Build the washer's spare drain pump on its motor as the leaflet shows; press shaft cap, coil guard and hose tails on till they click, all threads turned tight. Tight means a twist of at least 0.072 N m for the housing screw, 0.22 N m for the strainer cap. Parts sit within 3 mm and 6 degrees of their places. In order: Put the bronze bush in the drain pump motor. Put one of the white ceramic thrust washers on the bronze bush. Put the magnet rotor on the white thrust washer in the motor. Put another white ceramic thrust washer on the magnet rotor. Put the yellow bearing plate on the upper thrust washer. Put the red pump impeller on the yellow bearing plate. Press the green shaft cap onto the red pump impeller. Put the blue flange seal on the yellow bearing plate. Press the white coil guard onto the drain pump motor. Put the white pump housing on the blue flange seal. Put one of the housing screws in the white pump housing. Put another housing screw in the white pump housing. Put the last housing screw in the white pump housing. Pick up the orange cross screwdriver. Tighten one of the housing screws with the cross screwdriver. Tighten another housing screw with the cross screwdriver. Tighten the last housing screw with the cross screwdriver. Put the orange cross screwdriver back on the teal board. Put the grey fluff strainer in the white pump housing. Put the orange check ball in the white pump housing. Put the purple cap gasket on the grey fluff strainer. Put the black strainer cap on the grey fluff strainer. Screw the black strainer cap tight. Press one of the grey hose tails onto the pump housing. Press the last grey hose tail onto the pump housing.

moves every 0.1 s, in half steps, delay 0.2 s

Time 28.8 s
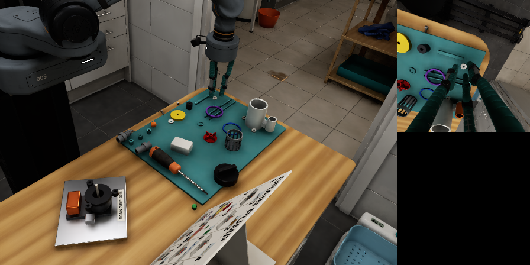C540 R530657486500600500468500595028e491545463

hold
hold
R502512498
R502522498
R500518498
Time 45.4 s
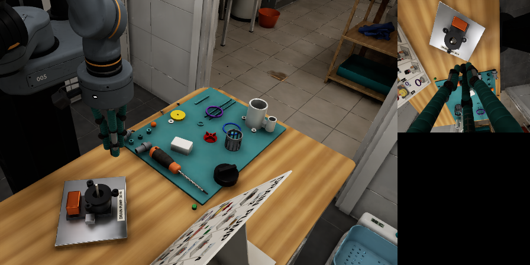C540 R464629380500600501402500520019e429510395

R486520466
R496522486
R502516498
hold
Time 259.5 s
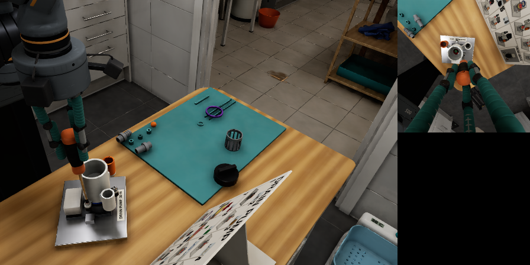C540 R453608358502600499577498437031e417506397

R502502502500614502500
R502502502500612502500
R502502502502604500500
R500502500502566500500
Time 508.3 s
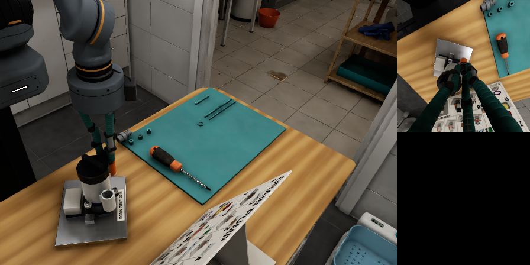C540 R462630379501600500537500593017e427520411

R500502500
R500504500
R500508500
R500510500
R500510500
R500514500
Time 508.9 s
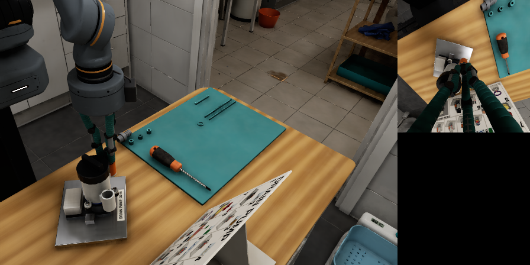C540 R462631379501600500537500593017e427521411

R500518500
R500522500
R500524500
R500524500
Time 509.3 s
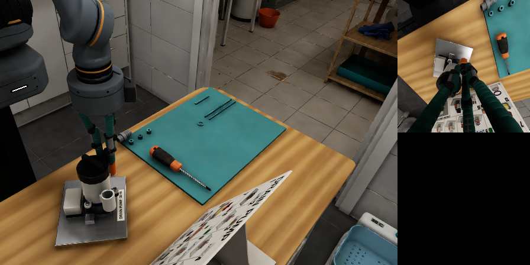C540 R462631379502600500537500593017e427521411

R500520500
R500520500
hold
hold
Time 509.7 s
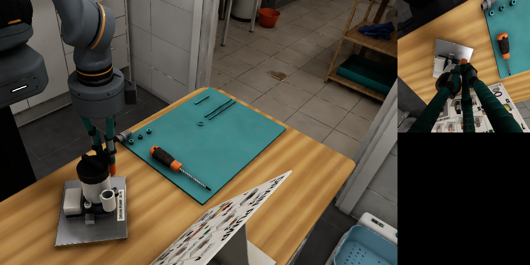C540 R462632379501600500537500593017e428521410

R500514500
R500508500
R500502500
R500496500
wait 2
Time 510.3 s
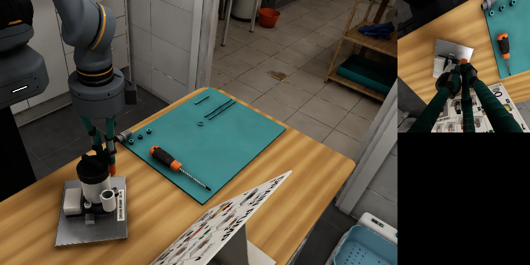C540 R462632379501600500537500593016e428521410

hold
hold
hold
R500500500
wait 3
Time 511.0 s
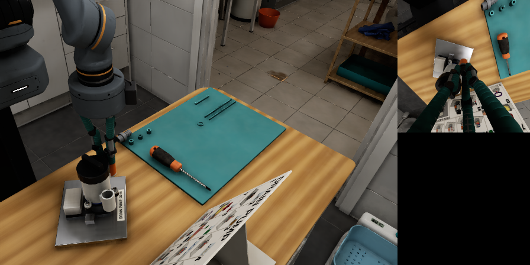C540 R462632379501600500537500593017e428521410

R500500500500500500510
hold
hold
hold
hold
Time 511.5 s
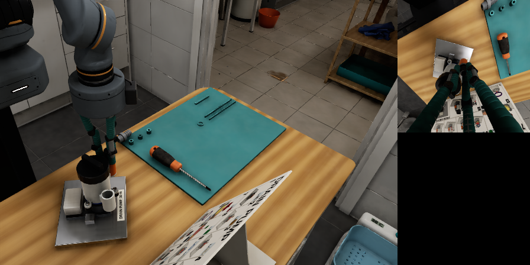C540 R462632379501600500537500593022e428521410

hold
R500478500
R500454500
R500436500
R500432500
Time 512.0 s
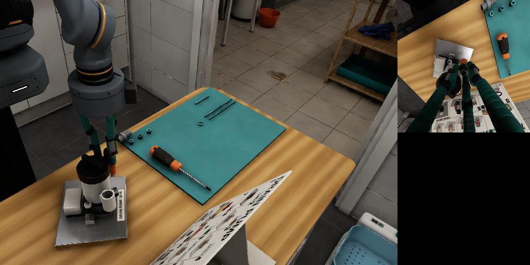C540 R462630379501600500537500593027e427520411

R502444500
R502462500
R500480500
R500494500
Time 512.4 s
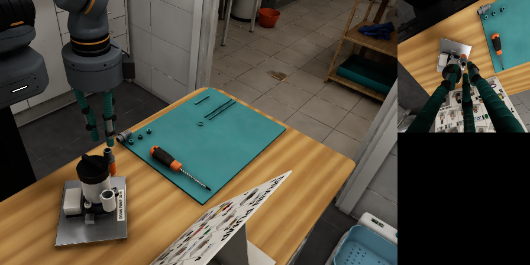C540 R462617379501600500537500593027e423515415

hold
hold
B500499500
B500490500
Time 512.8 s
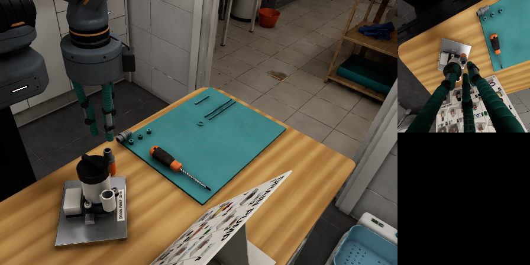C540 R462614379501600500537500593027e422515415

B501476500
B501465499
B500465499
B501477500
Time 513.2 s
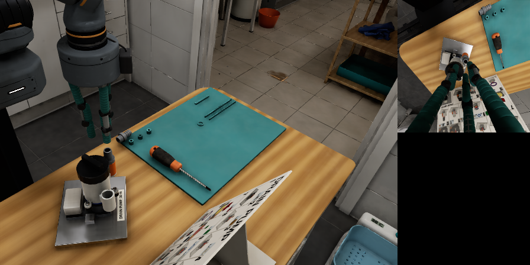C540 R460614377500600499537500593027e419515412

hold
hold
hold
hold
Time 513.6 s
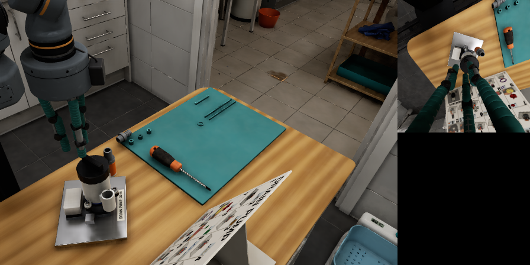C540 R452614367501600500537499593027e412515403

hold
hold
hold
hold
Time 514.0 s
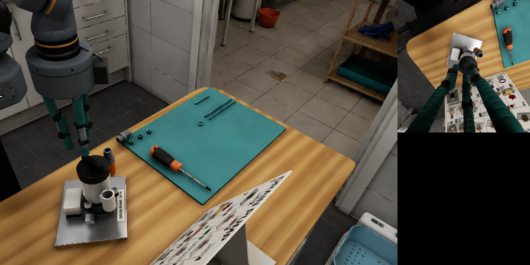C540 R452614368501600500537500593027e413515404

hold
hold
R502490506500502500505
R502480514
